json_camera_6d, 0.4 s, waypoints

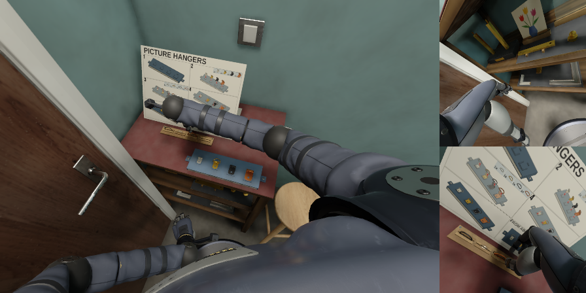R -114 -77 764, -1 60 80, 30 -76 57, 4, tips 15 33 125, 16 60 125, 6 44 75, -10 40 66, -22 39 59. L -130 365 828, 0 54 84, 37 78 -50, 96, tips 15 12 123, 21 -106 124, 4 -106 125, -13 -107 122, -28 -104 102. Base. Head -21 57. Camera 1535, 0 -54 -84
{"right": {"position": [-0.114, -0.077, 0.764], "rotation": [-0.954, -0.247, 0.169, 0.299, -0.764, 0.572], "gripper": 0.004, "thumb": [0.015, 0.033, 0.125], "index": [0.016, 0.060, 0.125], "middle": [0.006, 0.044, 0.075], "ring": [-0.010, 0.040, 0.066], "little": [-0.022, 0.039, 0.059]}, "left": {"position": [-0.130, 0.365, 0.828], "rotation": [0.930, -0.310, 0.198, 0.367, 0.783, -0.501], "gripper": 0.096, "thumb": [0.015, 0.012, 0.123], "index": [0.021, -0.106, 0.124], "middle": [0.004, -0.106, 0.125], "ring": [-0.013, -0.107, 0.122], "little": [-0.028, -0.104, 0.102]}, "base": [0.000, 0.000, 0.000], "head": [-0.375, 1.003]}

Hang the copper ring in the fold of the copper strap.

{"right": {"position": [-0.115, -0.060, 0.792], "rotation": [-0.955, -0.247, 0.162, 0.295, -0.780, 0.552], "gripper": 0.004, "thumb": [0.015, 0.033, 0.125], "index": [0.015, 0.060, 0.125], "middle": [0.006, 0.044, 0.075], "ring": [-0.010, 0.040, 0.066], "little": [-0.021, 0.039, 0.059]}, "left": {"position": [-0.129, 0.365, 0.828], "rotation": [0.930, -0.310, 0.198, 0.367, 0.783, -0.501], "gripper": 0.096, "thumb": [0.015, 0.012, 0.123], "index": [0.021, -0.106, 0.124], "middle": [0.004, -0.106, 0.125], "ring": [-0.013, -0.107, 0.122], "little": [-0.028, -0.104, 0.102]}, "base": [0.000, 0.000, 0.000], "head": [-0.374, 1.001]}
